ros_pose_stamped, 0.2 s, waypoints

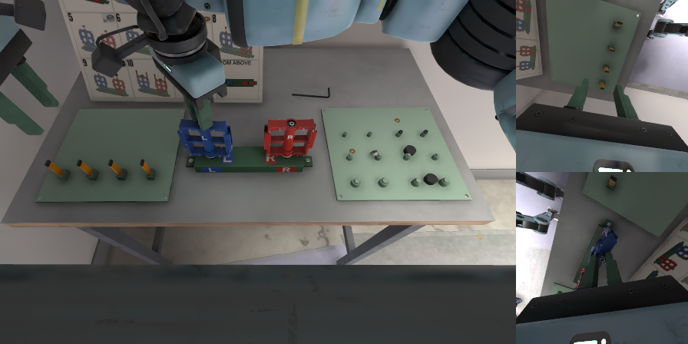R 471 94 130, 0 0 -100, 76 64 0, 15. L 448 324 165, 0 1 -100, -100 0 0, 45. Base. Head 0 60. Camera 191 0 439, 50 0 -87, 0 -100 0
right_pose: {position: {x: 0.4712, y: 0.0944, z: 0.1302}, orientation: {x: -0.421, y: -0.907, z: 0.000, w: 0.002}}
right_gripper: {position: 0.0148}
left_pose: {position: {x: 0.4478, y: 0.3242, z: 0.1652}, orientation: {x: -0.708, y: 0.706, z: 0.006, w: 0.004}}
left_gripper: {position: 0.0449}
base: {forward: 0.0000, left: 0.0000, turn_left: 0.000}
head: {pan: 0.002, tilt: 1.049}

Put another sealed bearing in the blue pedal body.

right_pose: {position: {x: 0.4698, y: 0.0934, z: 0.1300}, orientation: {x: -0.415, y: -0.910, z: 0.000, w: 0.003}}
right_gripper: {position: 0.0000}
left_pose: {position: {x: 0.4484, y: 0.3231, z: 0.1650}, orientation: {x: -0.707, y: 0.708, z: 0.004, w: 0.004}}
left_gripper: {position: 0.0456}
base: {forward: 0.0000, left: 0.0001, turn_left: 0.000}
head: {pan: 0.003, tilt: 1.048}
